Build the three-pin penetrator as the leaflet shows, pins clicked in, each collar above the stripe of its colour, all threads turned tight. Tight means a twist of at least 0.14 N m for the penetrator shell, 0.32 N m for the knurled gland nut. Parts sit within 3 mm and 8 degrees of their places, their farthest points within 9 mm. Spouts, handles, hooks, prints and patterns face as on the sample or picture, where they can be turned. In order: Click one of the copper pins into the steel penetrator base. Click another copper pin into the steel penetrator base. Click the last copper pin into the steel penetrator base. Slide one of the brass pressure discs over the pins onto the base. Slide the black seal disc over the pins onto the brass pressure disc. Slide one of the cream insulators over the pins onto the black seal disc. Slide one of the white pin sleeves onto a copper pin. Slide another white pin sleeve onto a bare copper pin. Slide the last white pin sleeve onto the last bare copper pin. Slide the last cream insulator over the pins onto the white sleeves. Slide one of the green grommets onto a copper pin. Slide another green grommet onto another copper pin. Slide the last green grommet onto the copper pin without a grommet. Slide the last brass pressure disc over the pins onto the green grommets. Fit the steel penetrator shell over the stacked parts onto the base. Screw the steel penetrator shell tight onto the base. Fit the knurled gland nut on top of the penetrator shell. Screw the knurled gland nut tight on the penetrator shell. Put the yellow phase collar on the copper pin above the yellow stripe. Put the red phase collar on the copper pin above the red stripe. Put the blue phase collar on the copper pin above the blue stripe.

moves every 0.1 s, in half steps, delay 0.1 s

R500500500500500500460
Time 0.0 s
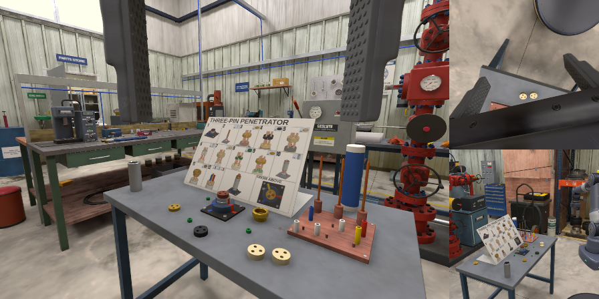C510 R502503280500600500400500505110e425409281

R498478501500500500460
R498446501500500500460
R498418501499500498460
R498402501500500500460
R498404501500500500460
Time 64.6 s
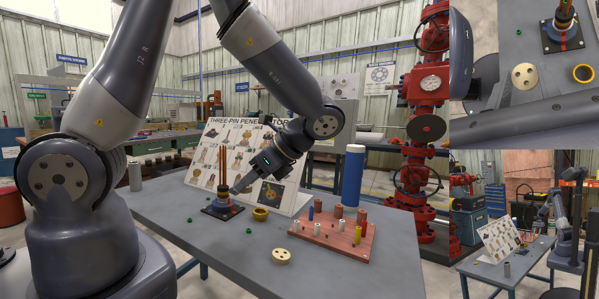C510 R509544374441571538555500584037e486441338

R474428572503510501500
R473430575501512502500
R476438571501512502500
R479456560502508499500
R485476543502506499500
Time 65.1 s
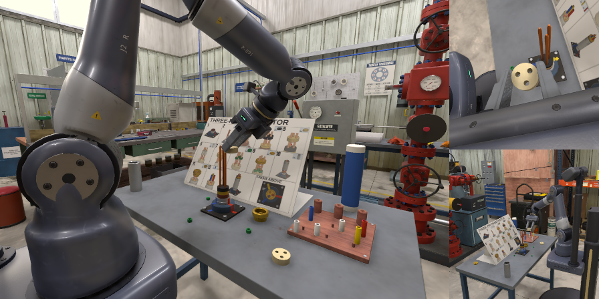C510 R502526392444571543562500579037e471435339

R492490523
hold
hold
hold
hold
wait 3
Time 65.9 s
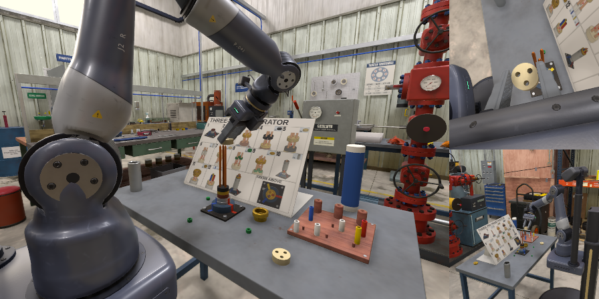C510 R500522400446571546565500576037e468434340

R493504525
R487508551
R485508554
R489506541
R493510520
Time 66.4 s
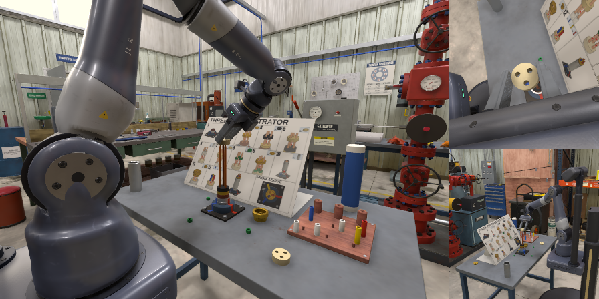C510 R497523408446571545565500576037e469435343

R498516505
R500512500
R501504497
R501500497500498500500
hold
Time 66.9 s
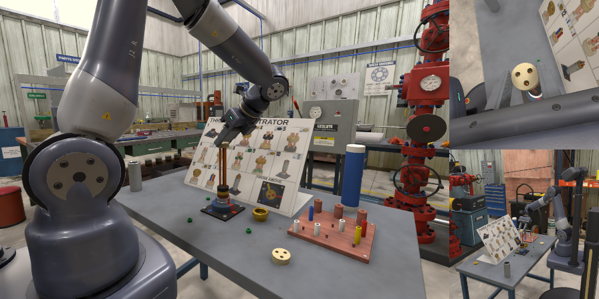C510 R497526411446571546565500576037e471436345

hold
R499532498500502500500
R497566499500506500500
R497588499
R499596498
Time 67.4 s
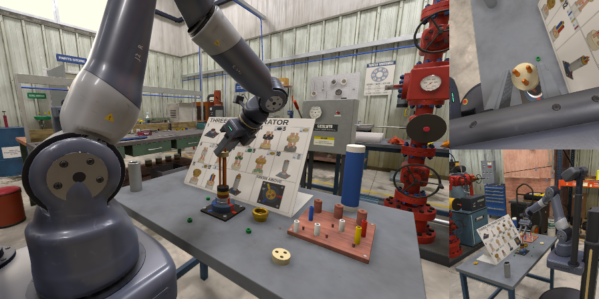C510 R496535411447571547566500575037e474437347

R501594497
R501582497
R500558500
R500534500
R499514498
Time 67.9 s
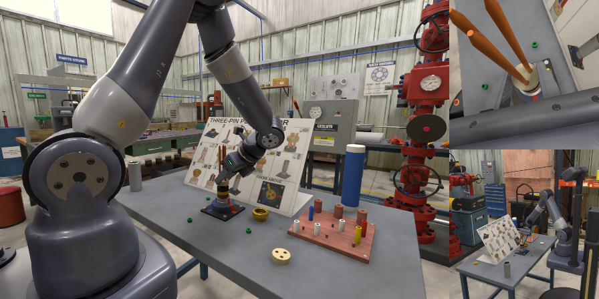C510 R496556410447571547566500575037e486445356

R499504498
hold
hold
R499500498500500500510
hold
hold
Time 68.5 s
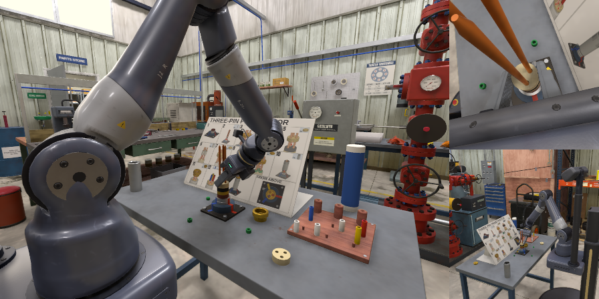C510 R496558410447571547566500575041e488446356

hold
R500492500
R500480500
R512470489499500498500
R534460467498500497500
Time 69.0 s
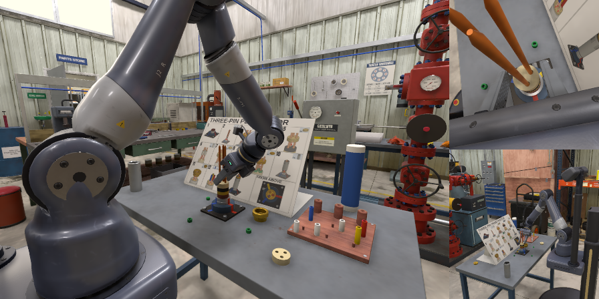C510 R497555410447571547566500575047e486445356

R553460452494498494500
R566468442492496491500
R574482440489496488478
R577496438488494486500
R580508439487492485500
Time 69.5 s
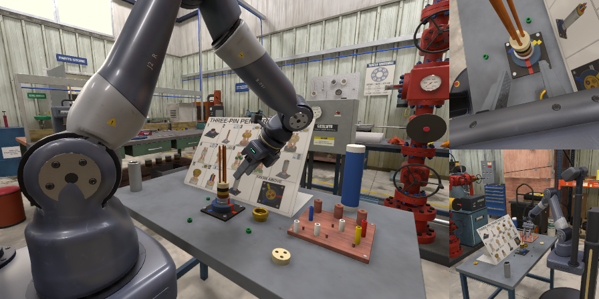C510 R513547396452578540564500577040e486442348

R579518441486492483500
R578528442487492482500
R579536444486492480500
R574542449486492480500
R568550454487492482500
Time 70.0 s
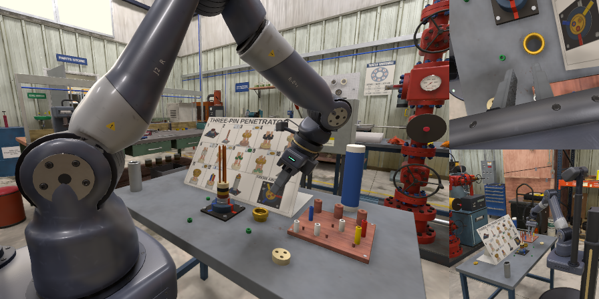C510 R535554381463589527558499581025e494447345

R556552464489494485500
R536546475491496489500
R518532487
R507514496
R501502497499500498500
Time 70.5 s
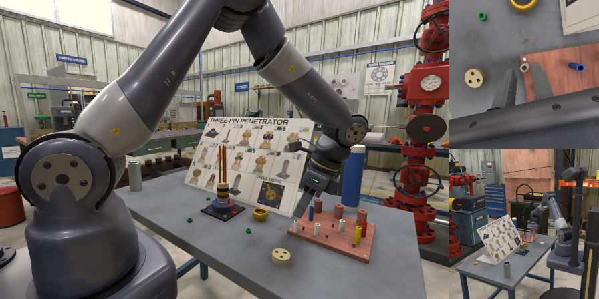C510 R546566374471594519555500584025e503453345

hold
R498498501
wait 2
R498498501
hold
R498498501
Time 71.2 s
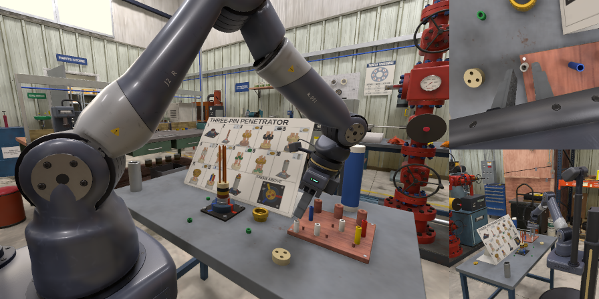C510 R546566374471594519555500584025e503453345

hold
hold
R499524498
R500548496
R498544497
R499526498
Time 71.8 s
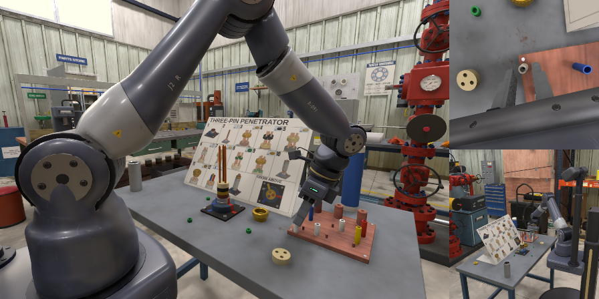C510 R546572373471594519555500584025e505456346

hold
R499502498
R499498498500500500485
hold
hold
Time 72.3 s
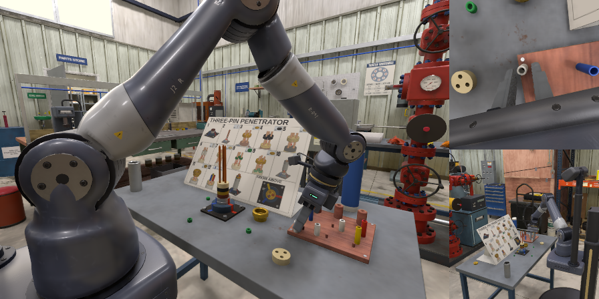C510 R546574373471594519555500584019e507457346

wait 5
R499500498
hold
hold
R499486498
R496468500
R488442507
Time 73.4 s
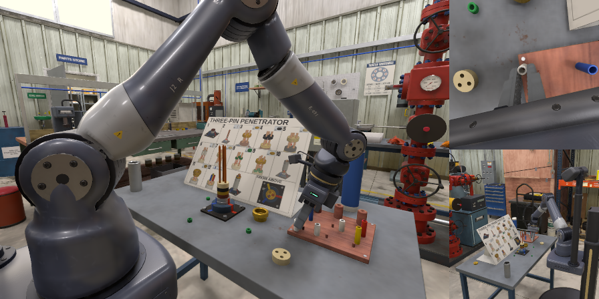C510 R546572373471594519555500584012e506457346

R477420516
R464410525
R452408534
R443412541
R436418545
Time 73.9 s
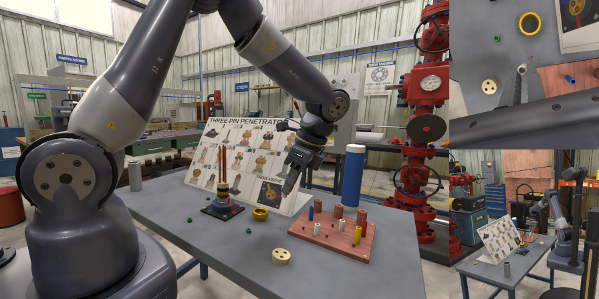C510 R539553379472594518555500584012e492446345

R433424549
R432426550
R428430552
R427434553
R428440555
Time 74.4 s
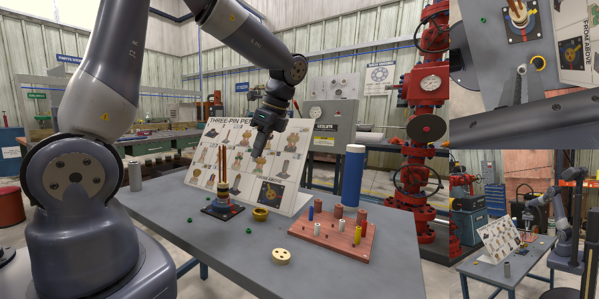C510 R519530394472594518555500584012e473436344

R431446553
R441464542
R458482531
R478492517
hold
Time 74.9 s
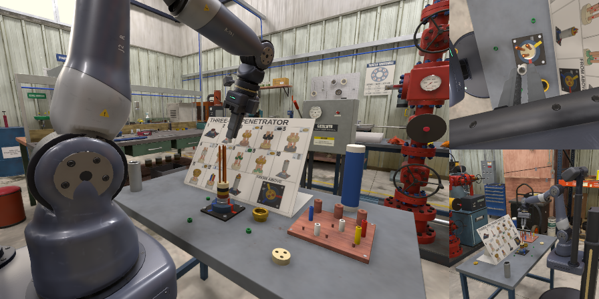C510 R503520405471594518555500584012e462433342

hold
hold
hold
R499500498
R495504503
R485510511502500499500
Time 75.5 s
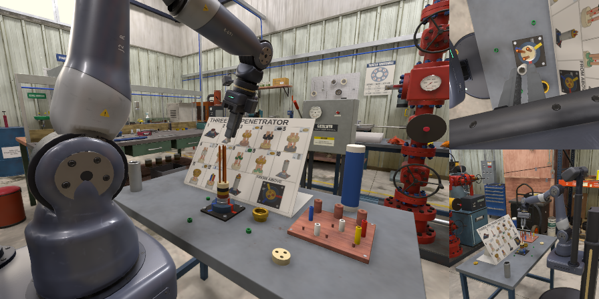C510 R503520405471594518555500584012e461433342

R483516514
R491518508
R497530499
R501550497
R501572497
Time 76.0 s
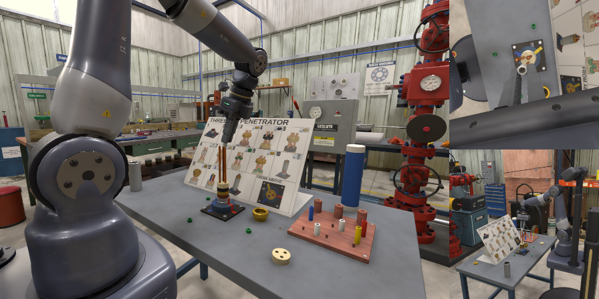C510 R500525408472594519555500584012e462433344

R501584497
R501586497
R502580499
R500562500
R499542498
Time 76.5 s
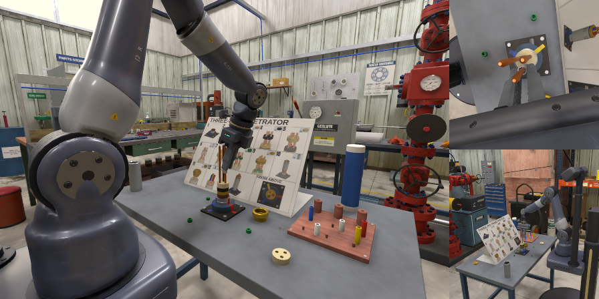C510 R500547407471594519555500584012e470437352

R499522498
hold
hold
hold
R499500498500500500508
hold
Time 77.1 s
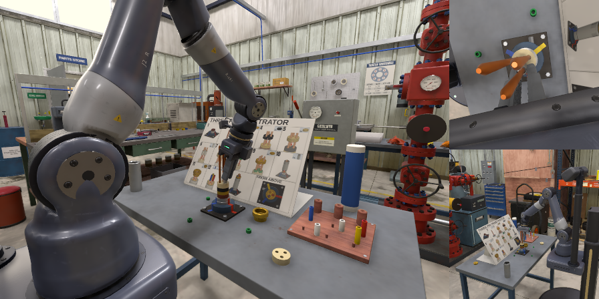C510 R500553407472594519555500584012e473439354

hold
hold
R502490499
R502474499
R515460489500496500500
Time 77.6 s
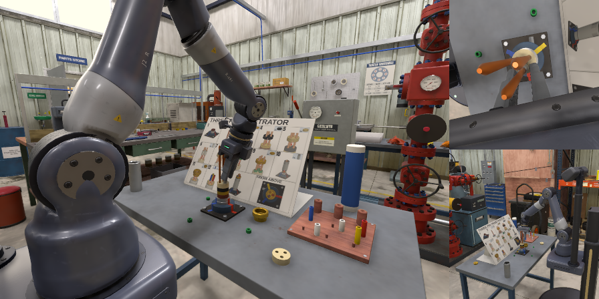C510 R500553407471594519555500584020e472439354

R541450470499488498500
R562456456498478497500
R575474451498468497500
R575492451497464499506
R570502453498462501500
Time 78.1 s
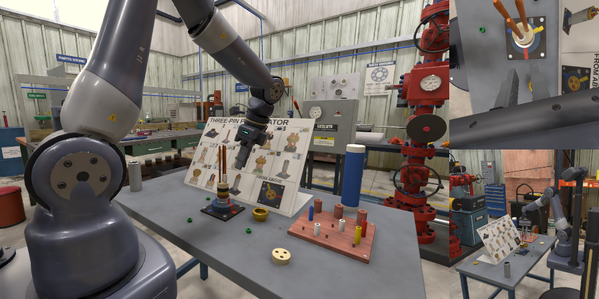C510 R513542399471595514541499591020e474438350

R565510456500462500500
R562518458500464500500
R560522459500462500500
R559524462500462500500
R557526463500464500500
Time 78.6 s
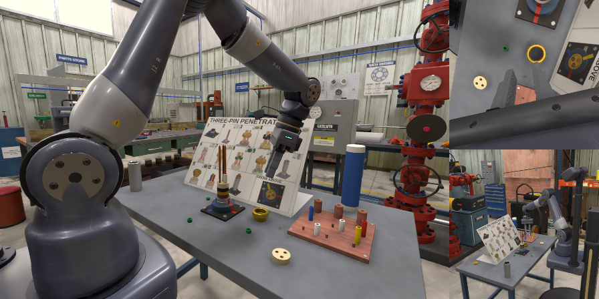C510 R531545388467594503506500600026e487444351

R557530463499462498500
R556532464499462498500
R556536464498462501500
R552538466498464501500
R552544466500464500500
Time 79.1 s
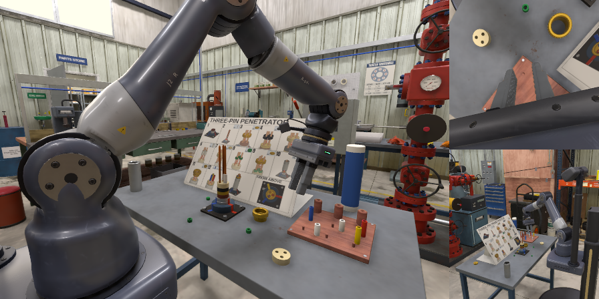C510 R546554378468594491471500596026e500454353

R545544470500468500500
R533542477500476500500
R520530486499486498500
R508514493499494498500
hold
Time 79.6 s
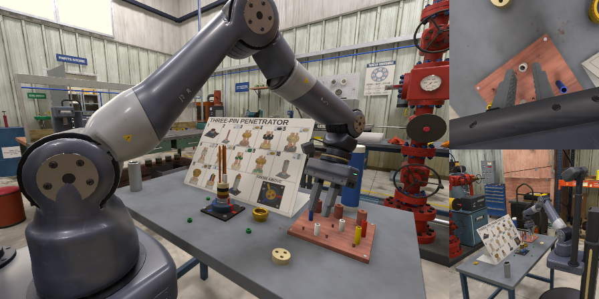C510 R557565371470594483448499586026e509463354

hold
hold
R499522498
R498544497
R498544497
R499526498
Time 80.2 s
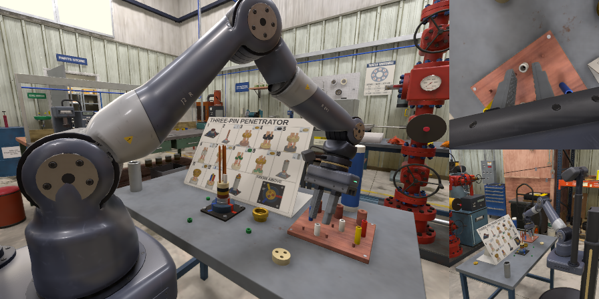C510 R557571371471594482447500585026e511465355

hold
hold
R497498499500500500484
hold
hold
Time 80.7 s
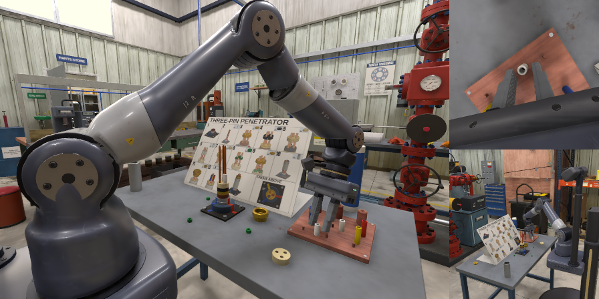C510 R557574370471594482447500585026e512467356

hold
hold
hold
R500486500
R498468501
R490444506500494500500
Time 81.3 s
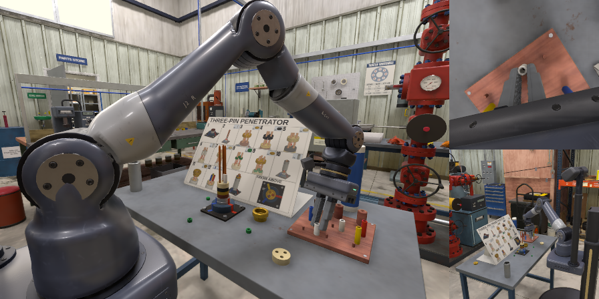C510 R557574370471594482447500585012e512467356

R476424514500488500500
R462418526500480500500
R451418535500474500500
R442422540500470500500
R439428543500466500500
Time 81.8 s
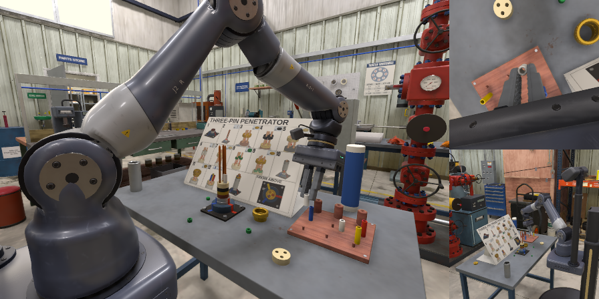C510 R550554376474594478435500576012e500455356

R435434548500464500500
R435440548499464503500
R433444547499464503500
R435448548500464500500
R433450549500464500500
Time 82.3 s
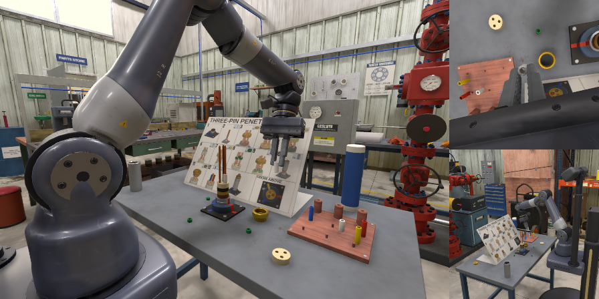C510 R533537389482594470414500551012e483445359

R433452549500464500500
R435456548501464502500
R435460548501464502500
R438464549500464500500
R442470544500468500500
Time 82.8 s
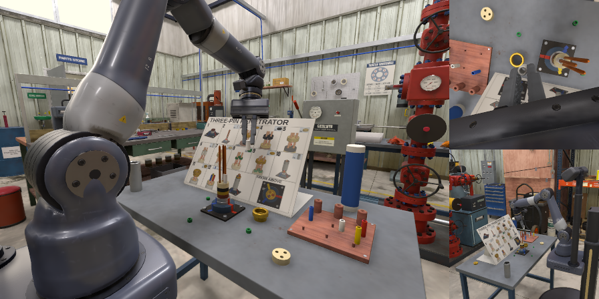C510 R515524403494594466402500518012e469440360

R452482536501474502500
R466494526501482502500
R484500512500490500500
hold
hold
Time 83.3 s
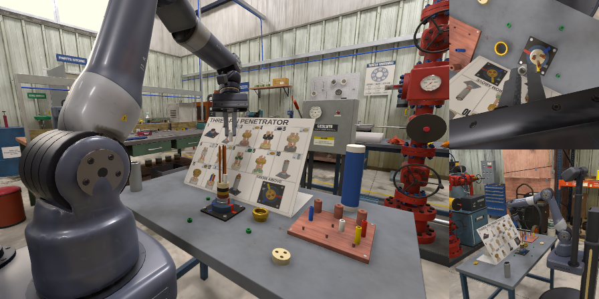C510 R504520412501594466400500496012e463439361

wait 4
R501500497
hold
hold
hold
R488502502
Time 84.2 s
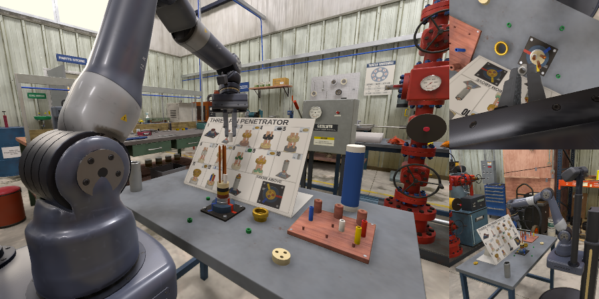C510 R504520412501594466400500496012e463439361

R473504506
R471506505
R479506503
R488512500
R495520498
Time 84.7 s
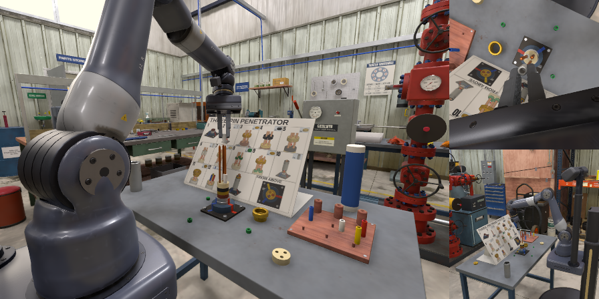C510 R499522413501594466400500496012e462438362

R499540498
R501560497
R501578497
R502586499
R502584499
